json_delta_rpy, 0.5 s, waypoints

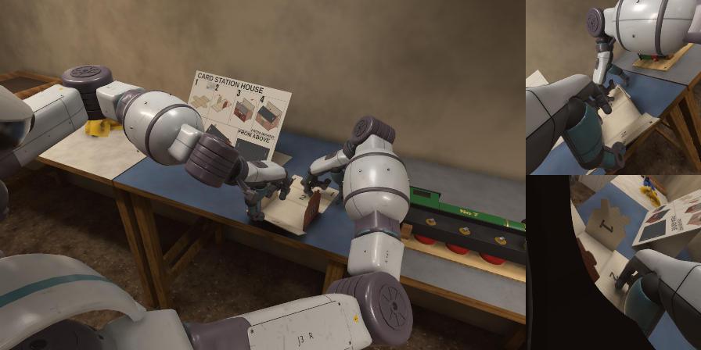R 863 -212 18, 1 -9 -100, -3 100 -9, 39, tips 22 17 145, 22 99 147, 8 54 93. L 648 -148 105, 20 -3 -98, -96 21 -20, 40, tips 22 -17 145, 22 -99 146, 8 -54 93. Base. Camera 103 -441 615, 71 42 -56, 52 -85 2

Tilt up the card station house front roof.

{"right": {"position": {"x": 1.0, "y": 0.5, "z": -8.8}, "rotation": {"roll": -0.8, "pitch": 0.3, "yaw": -0.4}, "grip": 0.36, "thumb": {"thumb_x": 0.5, "thumb_y": -0.5, "thumb_z": 0.1}, "index": {"index_x": -0.8, "index_y": 5.9, "index_z": 1.2}, "middle": {"middle_x": 0.6, "middle_y": 0.1, "middle_z": 0.0}}, "left": {"position": {"x": 72.0, "y": -2.0, "z": 37.3}, "rotation": {"roll": 0.0, "pitch": -0.3, "yaw": -0.2}, "grip": 0.31, "thumb": {"thumb_x": -1.4, "thumb_y": -2.2, "thumb_z": -1.0}, "index": {"index_x": 0.1, "index_y": -0.3, "index_z": -0.1}, "middle": {"middle_x": 0.0, "middle_y": 0.0, "middle_z": 0.1}}, "base": {"forward": 0.4, "left": 0.0, "turn_left": 0.0}}
